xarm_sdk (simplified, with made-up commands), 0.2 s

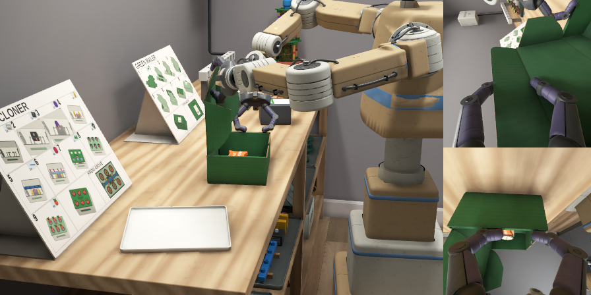R 426 -112 882, -1 63 -78, -100 -2 0, 44, tips 0 -30 129, 0 30 130. L 528 19 1065, 50 -84 -22, -3 24 -97, 48, tips 0 32 146, 0 -33 146. Base. Camera 276 1747 1409, 13 -95 -29, -99 -13 0
right.set_servo_cartesian([425.6, -112.4, 881.7, -180.0, 38.9, -88.9])
right.set_gripper_position(295)
right.move_thumb(0.0, -29.9, 129.3)
right.move_index(0.0, 30.5, 129.6)
left.set_servo_cartesian([528.1, 18.6, 1064.6, -103.0, 5.3, -150.5])
left.set_gripper_position(327)
left.move_thumb(0.0, 32.0, 145.9)
left.move_index(0.0, -33.1, 146.3)
base.move(0.0, 0.0, 0.0)

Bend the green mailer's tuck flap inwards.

right.set_servo_cartesian([424.2, -115.2, 871.3, -180.3, 38.4, -89.2])
right.set_gripper_position(301)
right.move_thumb(0.0, -31.0, 131.9)
right.move_index(0.0, 29.5, 133.2)
left.set_servo_cartesian([519.7, 22.2, 1059.9, -100.8, 23.6, -151.0])
left.set_gripper_position(322)
left.move_thumb(0.0, 32.3, 145.9)
left.move_index(0.0, -32.4, 146.2)
base.move(0.0, 0.2, 0.0)
